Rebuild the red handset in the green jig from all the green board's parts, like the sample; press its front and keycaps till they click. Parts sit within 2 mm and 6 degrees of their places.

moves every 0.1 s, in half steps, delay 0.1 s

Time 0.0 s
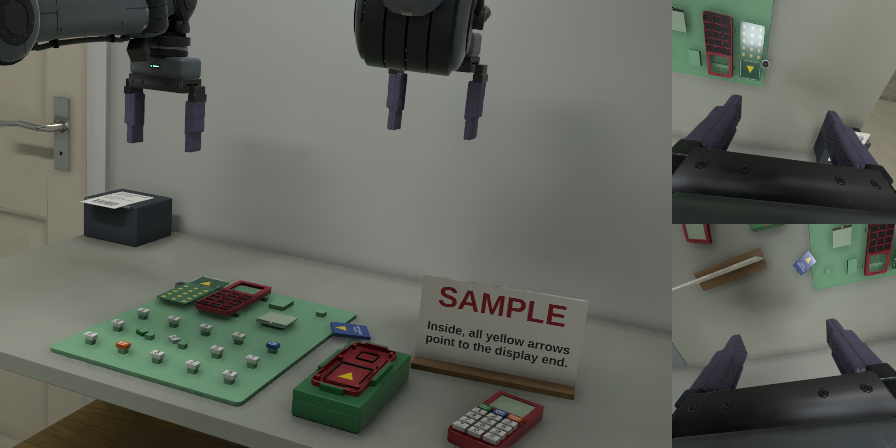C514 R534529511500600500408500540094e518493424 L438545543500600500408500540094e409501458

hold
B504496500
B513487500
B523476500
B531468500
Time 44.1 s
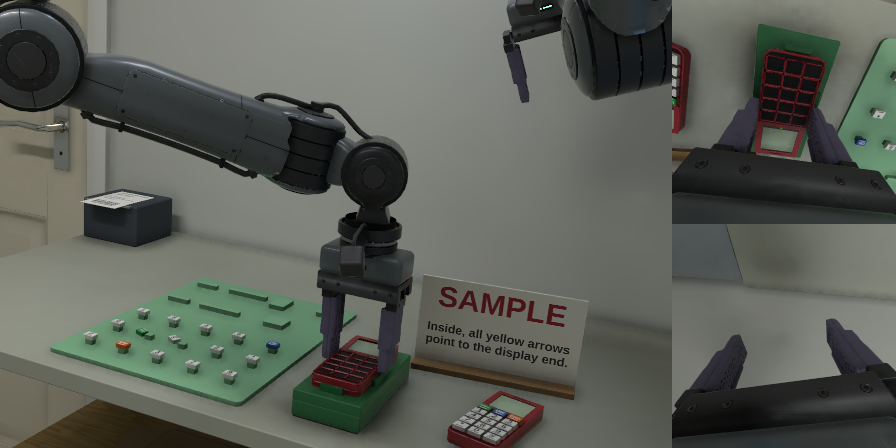C514 R578511518539591516410534527094e563494425 L514588458500600500408500540057e429509441

hold
hold
hold
L500510500
L498500500500500500510
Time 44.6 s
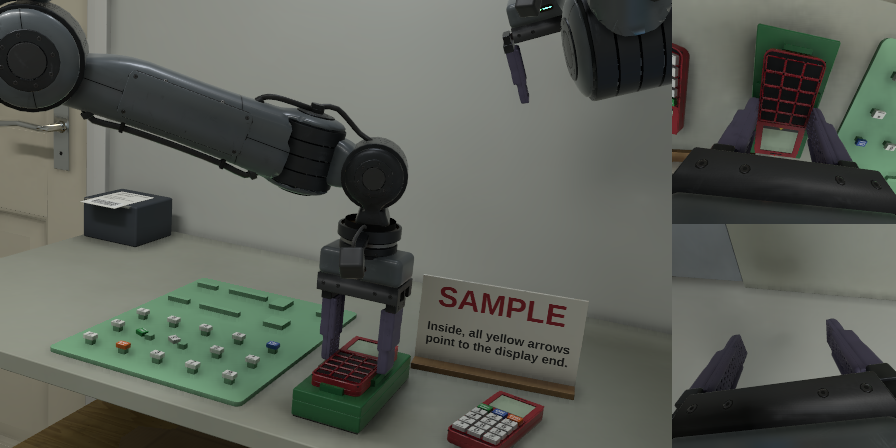C514 R578511518539591516410534527094e563494425 L514589458500600500408500540057e430509441

L500500500502500498506
L500500500
hold
L500500502500500500500
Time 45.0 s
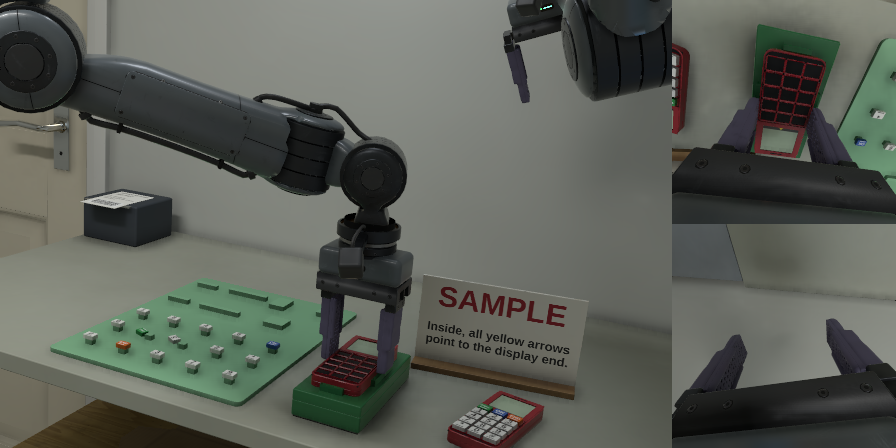C514 R578511518539591516410534527094e563494425 L514589458500600501408500540058e429509441

hold
hold
hold
L500488500
L496478502500500500461
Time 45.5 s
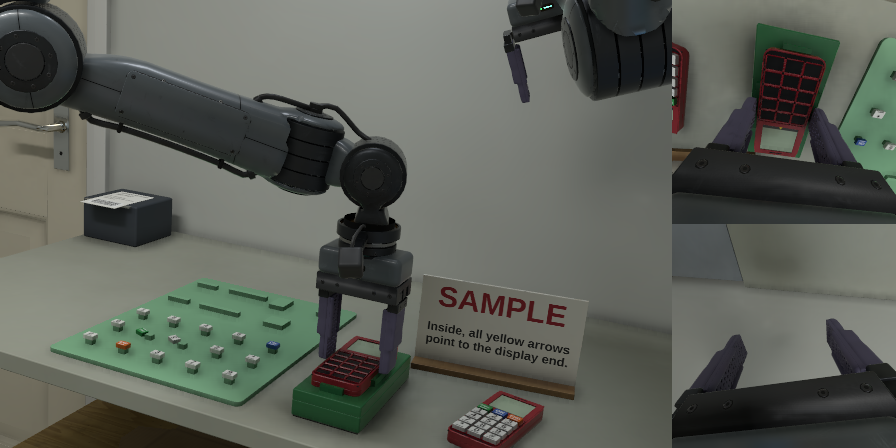C514 R578511518539591516410534527094e563494425 L514589458500600501408500540063e429509441

L477484508
L455494519
L432500527
L419502535
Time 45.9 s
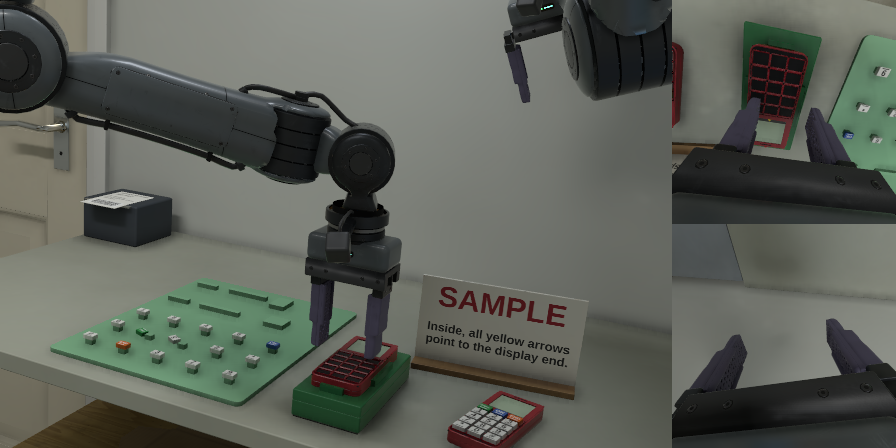C514 R578511518539591516410534527094e563494425 L509585461500600501408500540047e424510439

L415506536
L417508536
L432508529
L452510521
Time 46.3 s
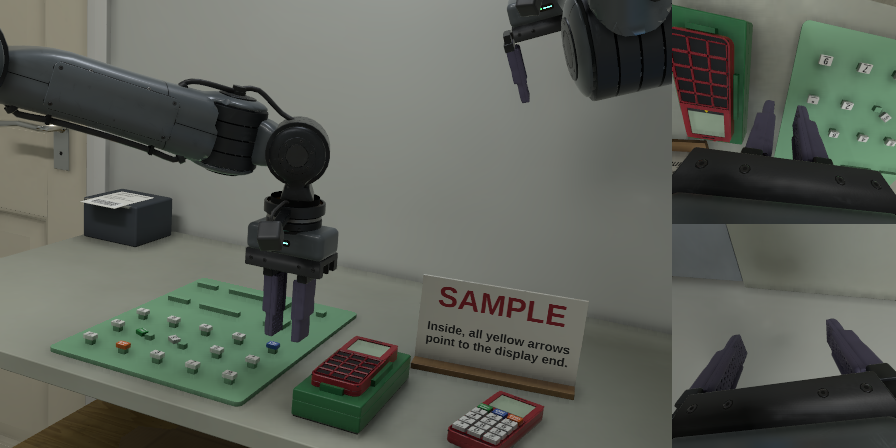C514 R578511518539591516410534527094e563494425 L491586468500600501408500540024e411509435

L477516510
L492522503
L500516500
hold
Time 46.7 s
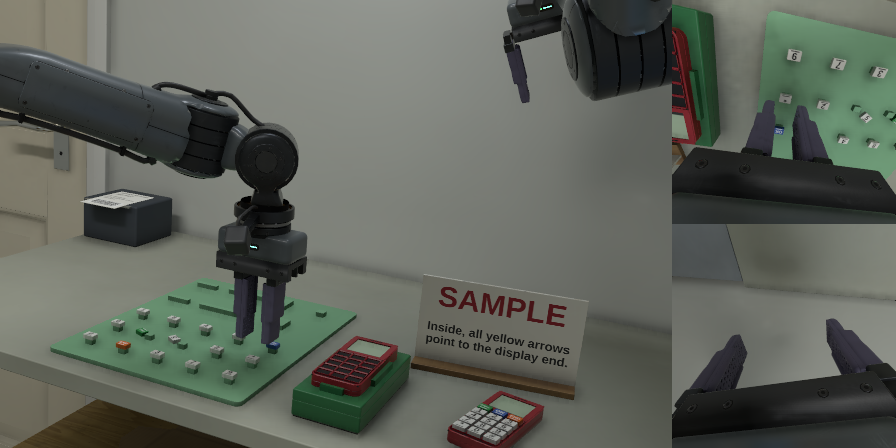C514 R578511518539591516410534527094e563494425 L484590471500600501408500540024e407508434

hold
hold
L500514500
L500528500498500500500
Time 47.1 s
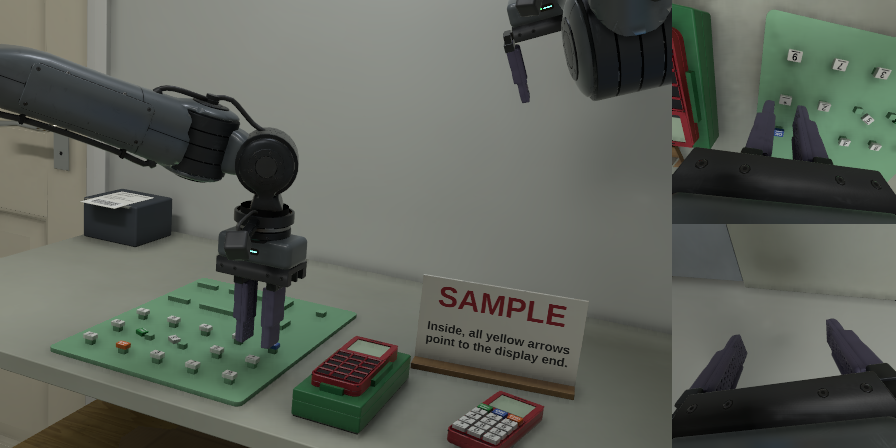C514 R578511518539591516410534527094e563494425 L484591471500600501408500540024e407508435

L500524500
L500514500
hold
hold
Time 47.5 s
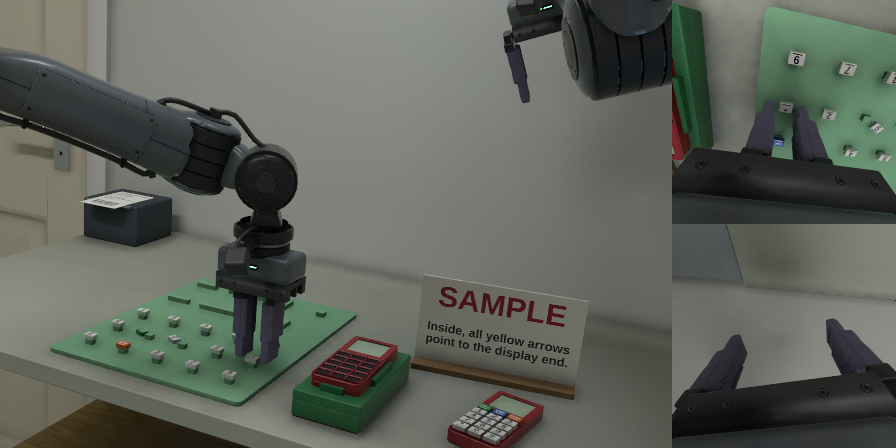C514 R578511518539591516410534527094e563494425 L484595471500600500408500540024e408509437

L500500500500498500485
hold
hold
hold
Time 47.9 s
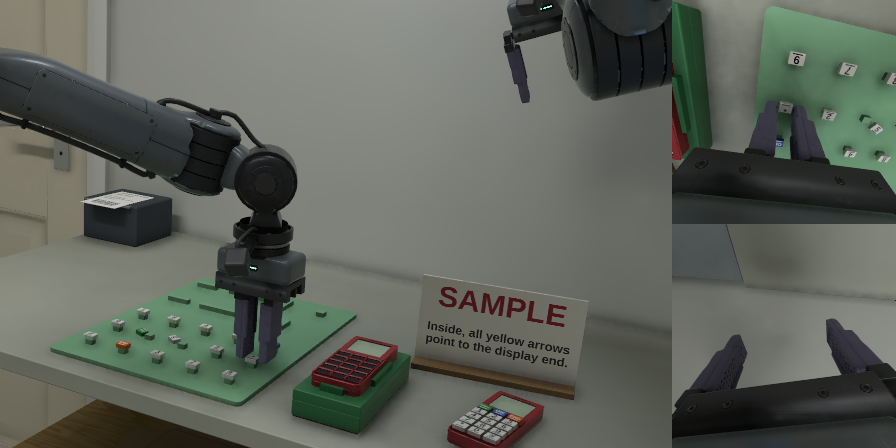C514 R578511518539591516410534527094e563494425 L484595471500600500408500539014e408509437

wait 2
L500498500500500500494
L500486500
L502474498
L515468487
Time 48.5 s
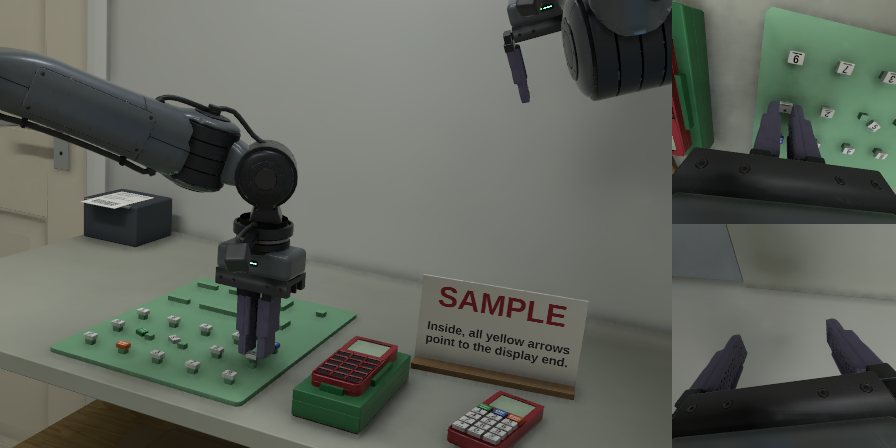C514 R578511518539591516410534527094e563494425 L484593471500600500408500539014e408509436

L528466470
L545466453
L556466444
L564470438
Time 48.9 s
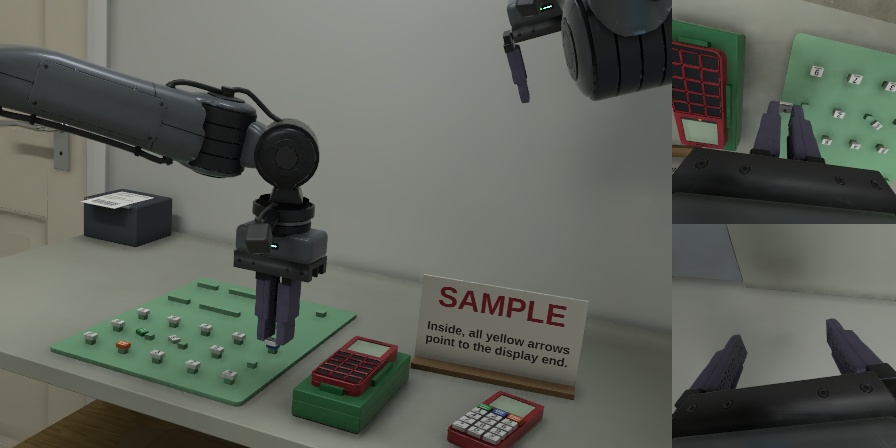C514 R578511518539591516410534527094e563494425 L491586464500600500408500539014e410509433

L564478438500502500500
L550490449
L537498462
L519512479
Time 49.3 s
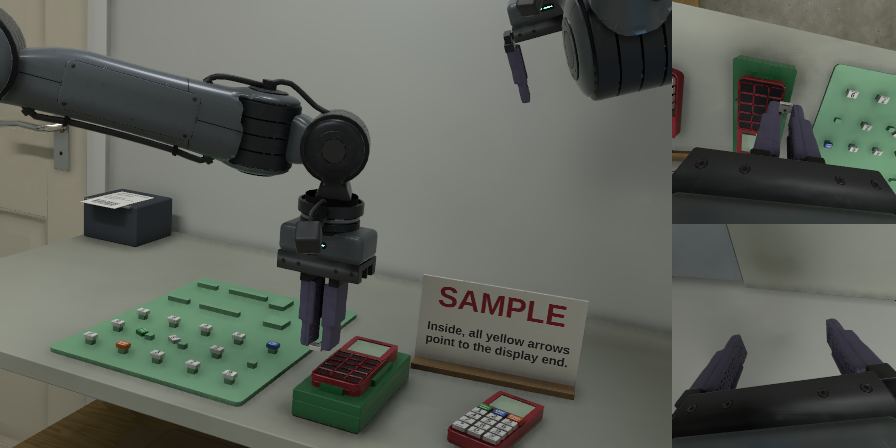C514 R578511518539591516410534527094e563494425 L504582451500600500408500540014e416510434

L506522494
L500516500
hold
L500500500
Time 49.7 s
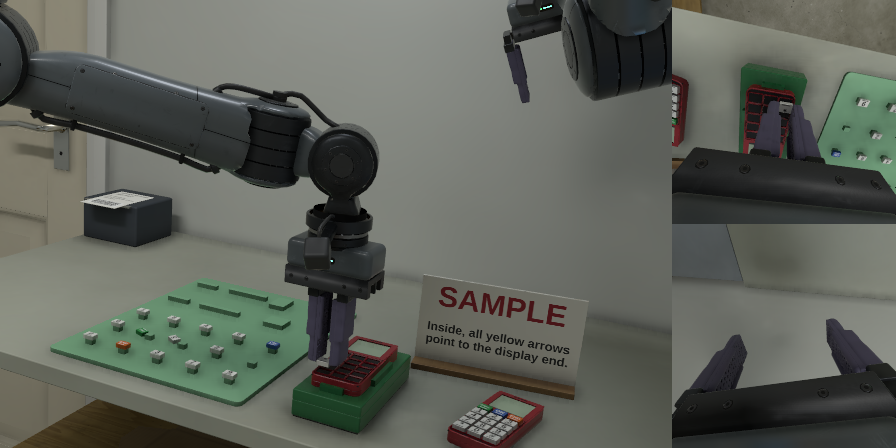C514 R578511518539591516410534527094e563494425 L505585450500600500408500540014e419510435

hold
hold
L500506500
L500510500
L500512500
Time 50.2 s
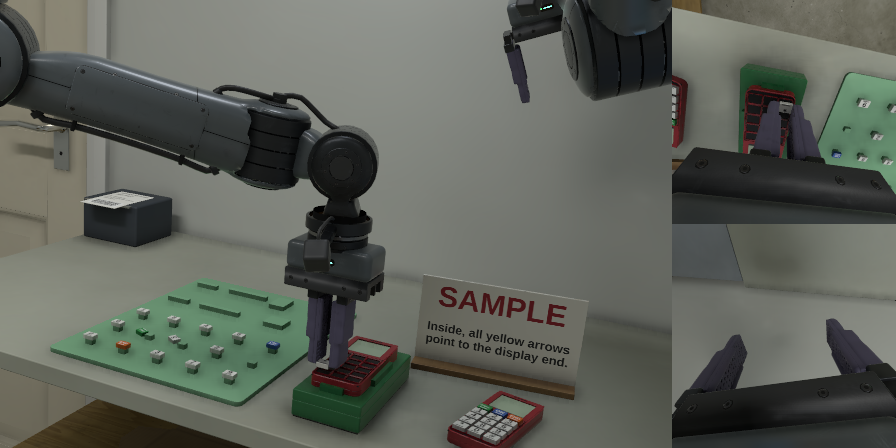C514 R578511518539591516410534527094e563494425 L505586450500600500408500540014e419510436

L500512500
L500510500
L500512500e503500512
hold
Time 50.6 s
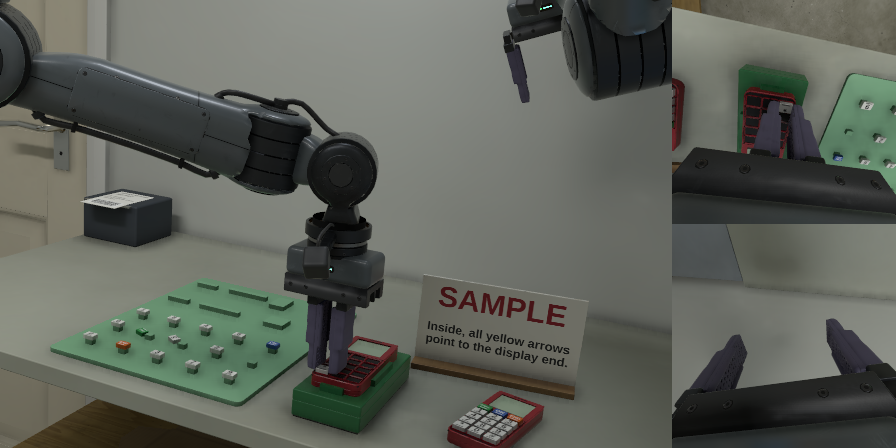C514 R578511518539591516410534527094e563494425 L505587450500600500408500540014e419510436

hold
L498506500
L498500500502500500510
L500500500502500500505
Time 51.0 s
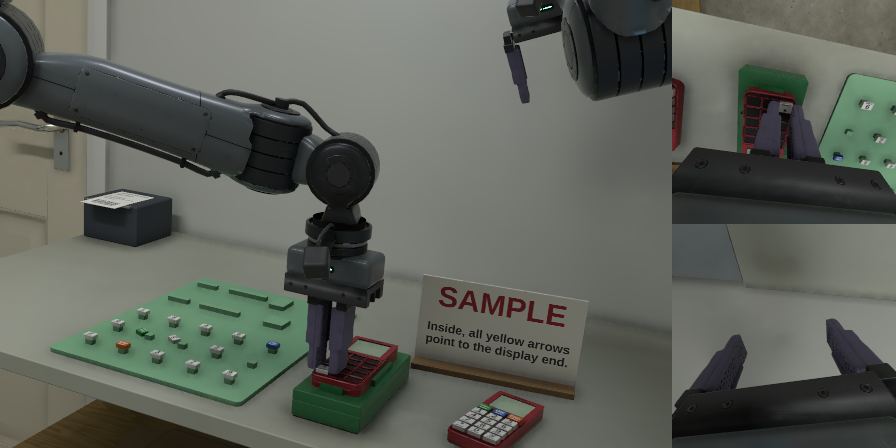C514 R578511518539591516410534527094e563494425 L505587450500600500408500540014e419510437

L500500500
hold
hold
hold
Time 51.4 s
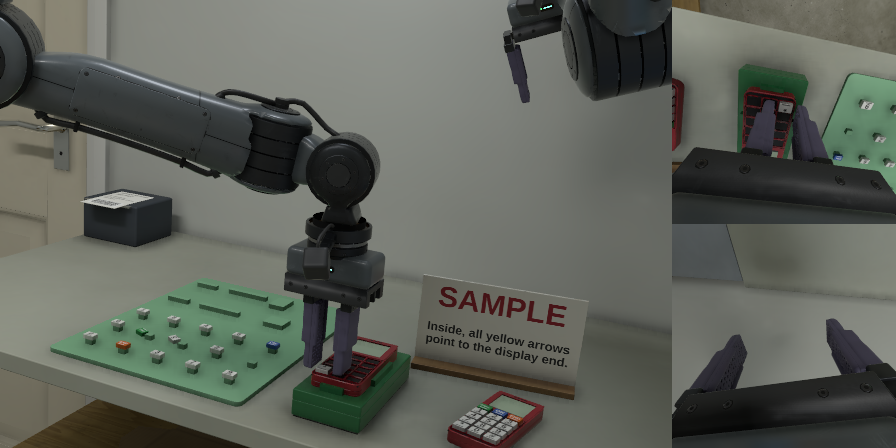C514 R578511518539591516410534527094e563494425 L505587450500600500408500540023e419510438

hold
hold
L500488500
L496478502500500500505
L477484508
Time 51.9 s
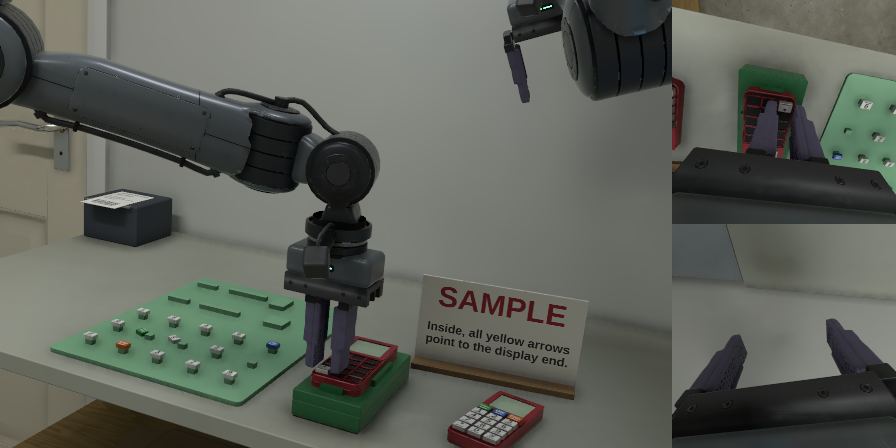C514 R578511518539591516410534527094e563494425 L505586450500600501408500540019e419510437

L455494517
L434500526
L424504529
L418508530
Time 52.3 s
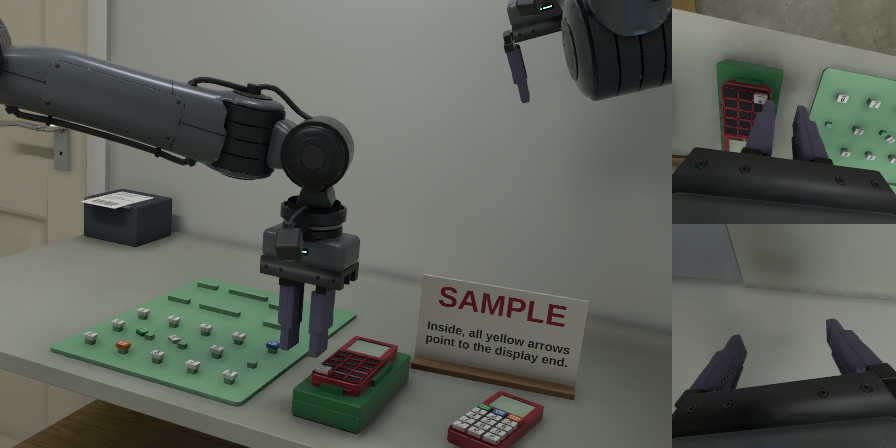C514 R578511518539591516410534527094e563494425 L496584453500600500408500540024e411509434

L416508530
L418510530
L422514531
L434514526
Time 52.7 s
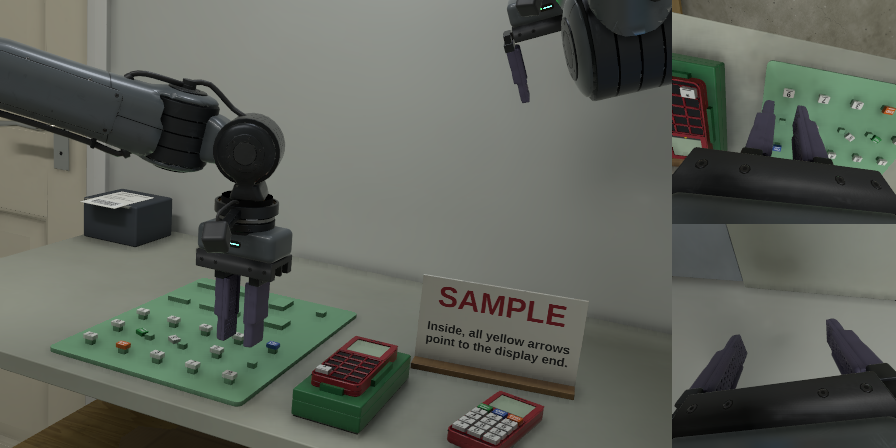C514 R578511518539591516410534527094e563494425 L478586460500600500408500540024e398506430

L453514517498498500500
L477518508
L496522504
L500514502
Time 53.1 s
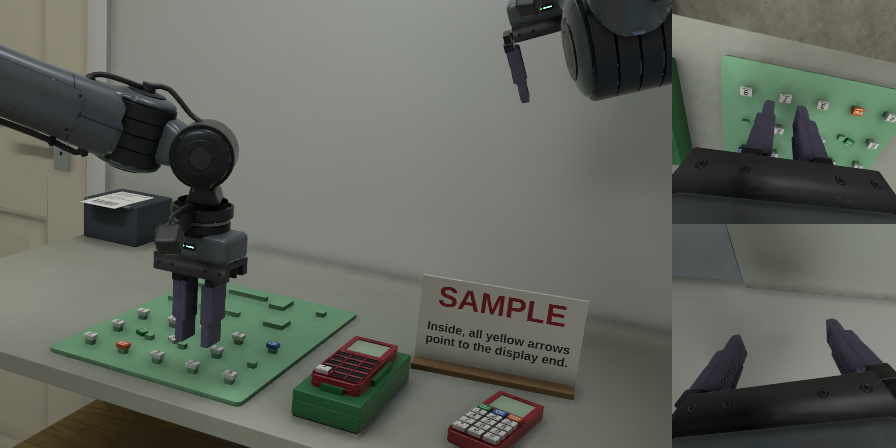C514 R578511518539591516410534527094e563494425 L467589464500600499408500539024e393504427

hold
L500500498
hold
L500502500
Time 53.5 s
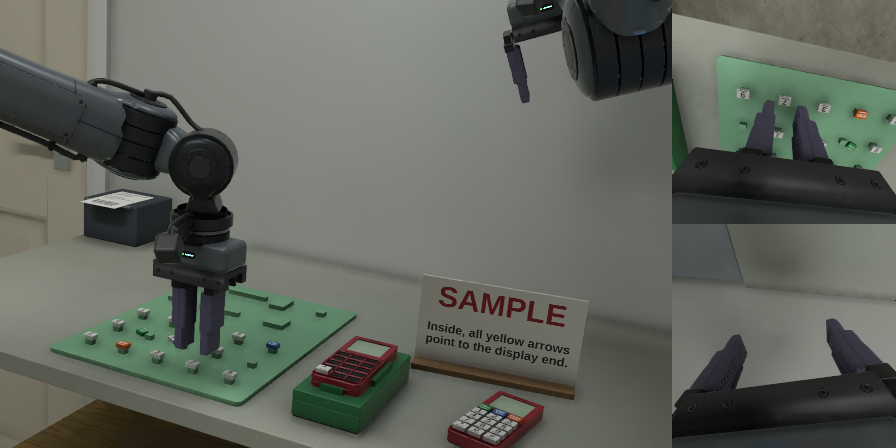C514 R578511518539591516410534527094e563494425 L467591464500600499408500539024e393504428

L500512500e497500520
L500522500e496500526
L500520502502500500500e499500516
L500512498
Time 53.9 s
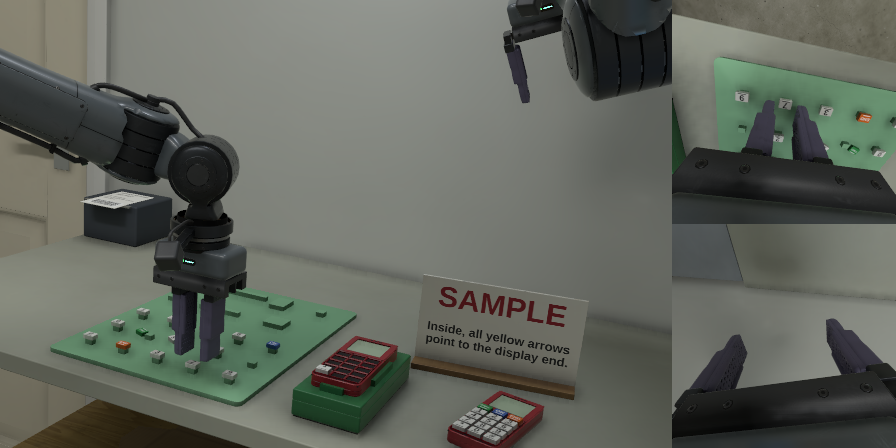C514 R578511518539591516410534527094e563494425 L467594465500600500408500539024e392504431

L500506498
hold
hold
L500500500500500500485
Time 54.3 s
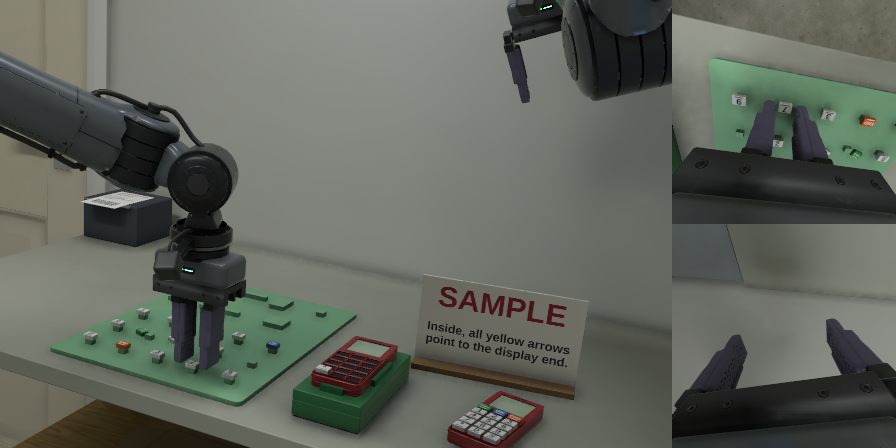C514 R578511518539591516410534527094e563494425 L467595464500600500408500539024e392504432

hold
hold
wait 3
L500498500500500500494
L500486500
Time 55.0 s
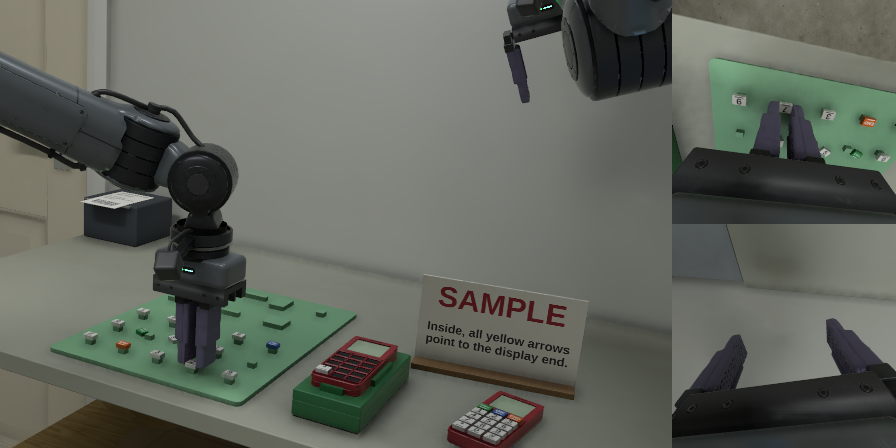C514 R578511518539591516410534527094e563494425 L467595464500600500408500539014e392504432

L504474498
L520472493
L543472489
L565470482
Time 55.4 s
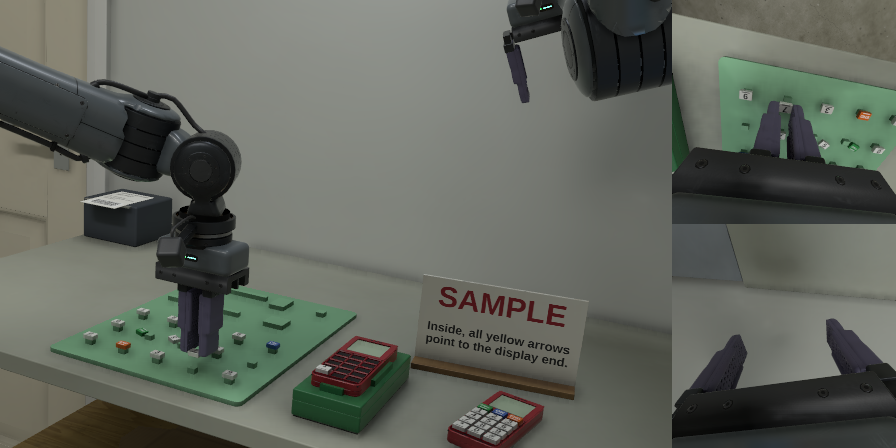C514 R578511518539591516410534527094e563494425 L469591464500600500408500539014e393505430

L578470477
L584474476
L586478476
L590482476
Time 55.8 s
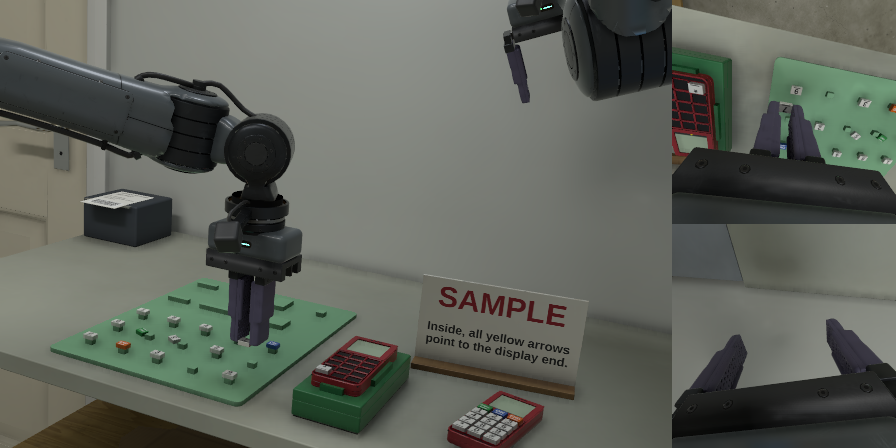C514 R578511518539591516410534527094e563494425 L485585459500600500408500539014e403508431

L586488476500502500500
L570494479
L549500485
L526512494
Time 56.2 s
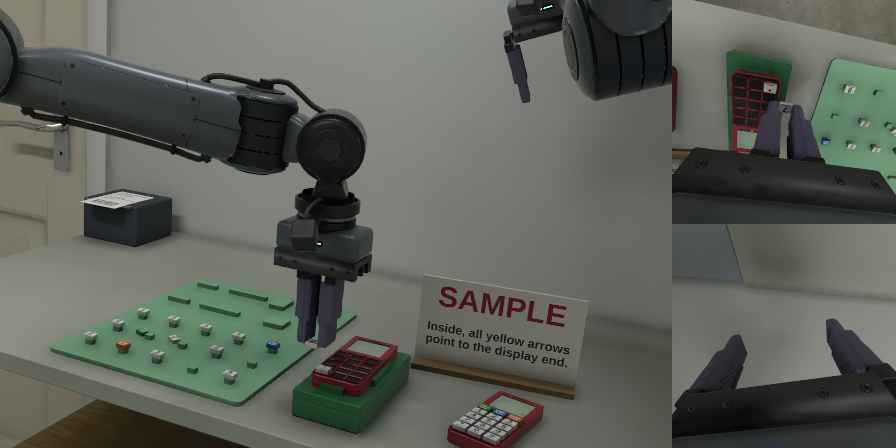C514 R578511518539591516410534527094e563494425 L503582454500600501408499540014e417510435

L508522497
L500516500
hold
hold
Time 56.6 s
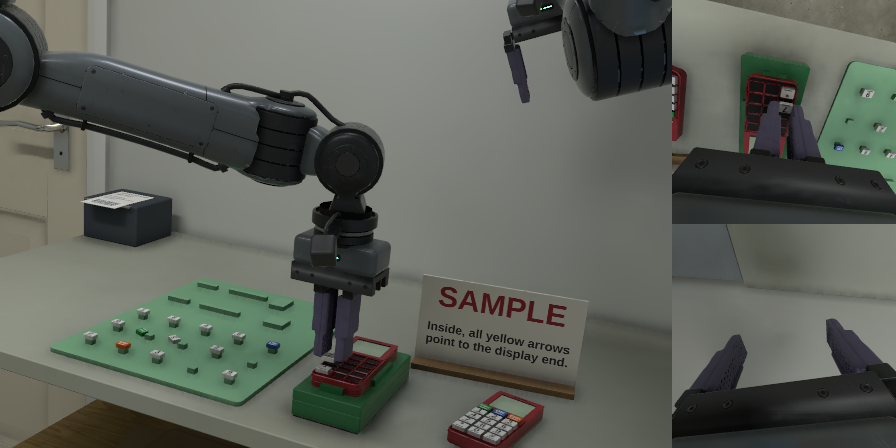C514 R578511518539591516410534527094e563494425 L507585453500600500408500540014e421510437

hold
L498506500
L498512500
L498512500
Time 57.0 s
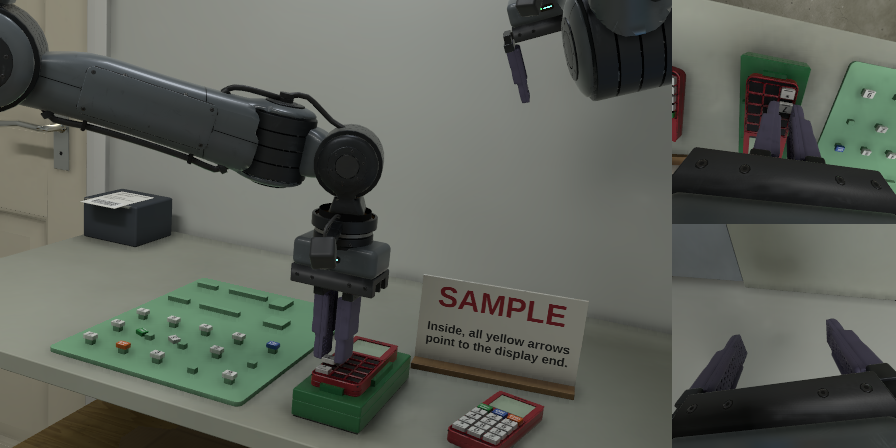C514 R578511518539591516410534527094e563494425 L507586453500600500408500540014e421510437

L500510500
L500510500
L500512500
hold
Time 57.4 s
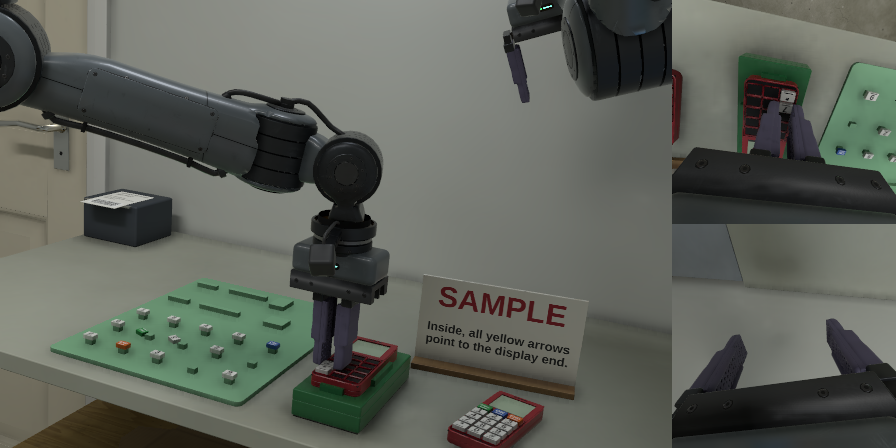C514 R578511518539591516410534527094e563494425 L507587453500600500408500540014e421510437

hold
L500506500
L500500500500498500510
L500500500500498500505
L500500500500500500500
hold
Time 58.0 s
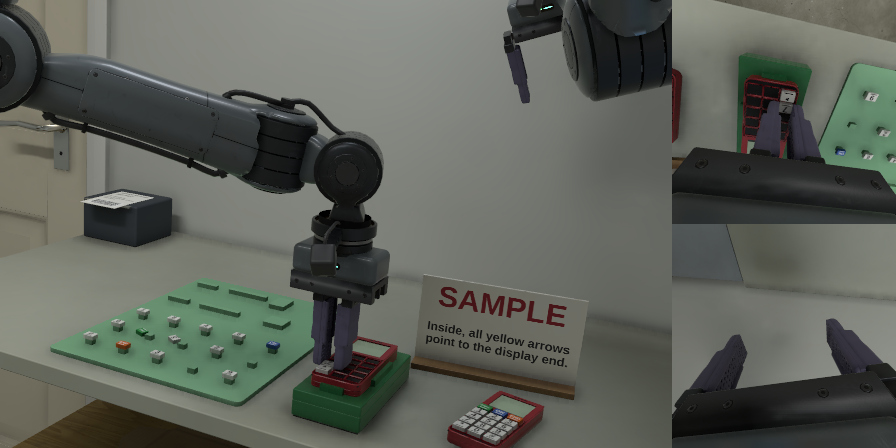C514 R578511518539591516410534527094e563494425 L507587453500600500408500539014e421510437

hold
hold
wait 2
L500488500
L496478504500500500505
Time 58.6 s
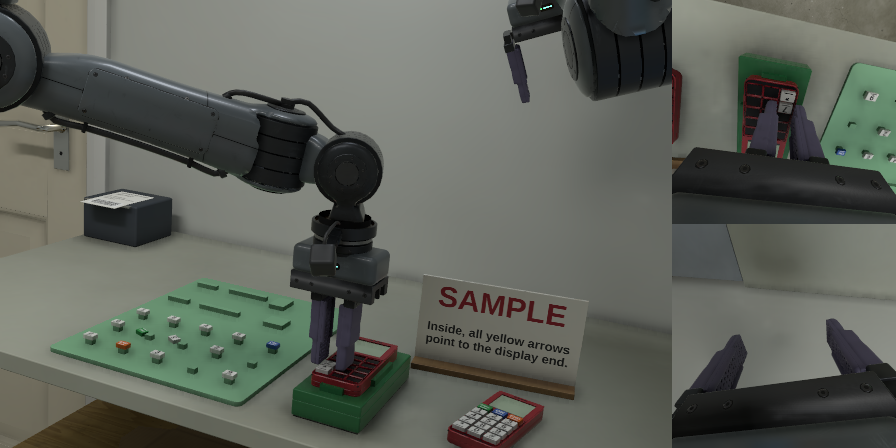C514 R578511518539591516410534527094e563494425 L507587453500600500408500540019e421510437

L481484519
L461494535
L444500554
L433502566
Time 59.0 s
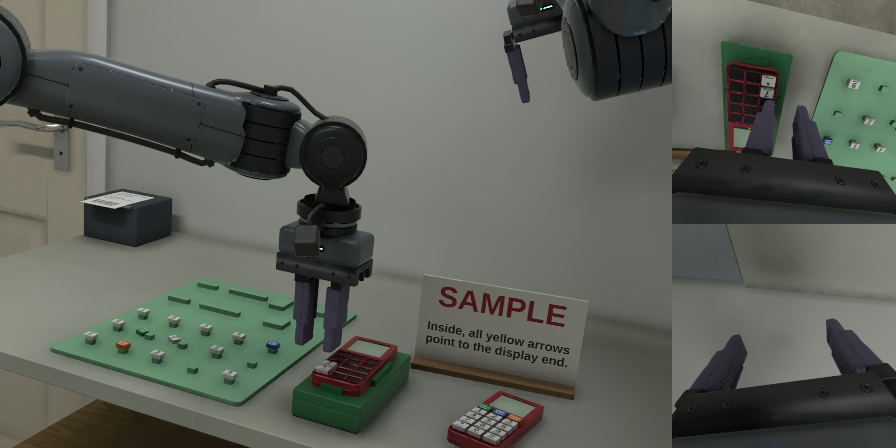C514 R578511518539591516410534527094e563494425 L501584459500600500408500540024e418510435

L429504571e468496492
L429504571e474496492
L429506571500500500500e480498493
L429508569
